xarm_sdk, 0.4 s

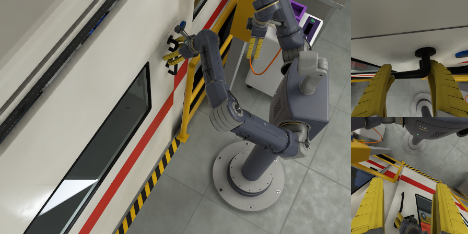R 289 -97 1491, 0 1 -100, -3 100 1, 110. L 625 -82 1363, 63 -18 -75, -31 -95 -4, 80. Camera 490 891 2810, 4 -41 -91, -99 -16 3
right.set_servo_cartesian([288.9, -97.3, 1491.0, 179.7, 0.0, -178.5])
right.set_gripper_position(849)
left.set_servo_cartesian([625.2, -81.6, 1363.3, -177.3, -41.0, -19.9])
left.set_gripper_position(616)

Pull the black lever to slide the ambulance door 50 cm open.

right.set_servo_cartesian([290.4, -93.2, 1491.0, 179.8, 0.0, -178.4])
left.set_servo_cartesian([661.9, 16.4, 1356.4, -180.1, -41.0, -17.3])
left.set_gripper_position(558)
